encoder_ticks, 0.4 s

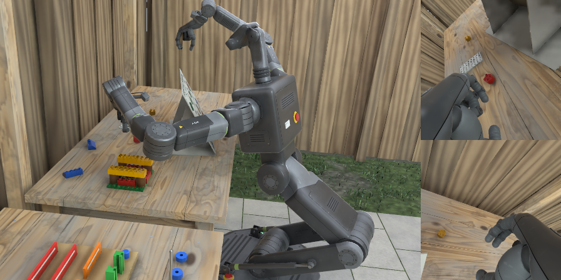R joints 145 43 -94 78 92 -88 35, 602 -261 352, 0 0 -100, 100 0 0, 44, tips 15 17 124, 24 76 125, 6 76 126, -10 40 66, -22 40 59. L joints 92 70 -59 99 113 -80 -40, 501 308 119, 0 0 -100, -35 94 0, 24, tips 16 -20 106, 16 -75 108, 6 -44 74, -10 -40 66, -21 -39 59. Torso joints 119. Base. Camera -454 1519 724, 41 -83 -38, -88 -47 6
3698,2540,982,2938,3095,1045,2449,44,15,17,124,24,76,125,6,76,126,-10,40,66,-22,40,59,3098,2846,1373,3176,3329,1135,1591,24,16,-20,106,16,-75,108,6,-44,74,-10,-40,66,-21,-39,59,119,0,0,2048

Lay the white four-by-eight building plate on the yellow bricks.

3703,2539,984,2936,3096,1041,2448,44,15,17,124,24,76,125,6,76,126,-10,40,66,-21,39,59,3146,2661,1320,3092,3246,1169,1663,24,17,-20,106,16,-73,107,6,-43,74,-10,-41,66,-21,-39,60,117,0,0,2048
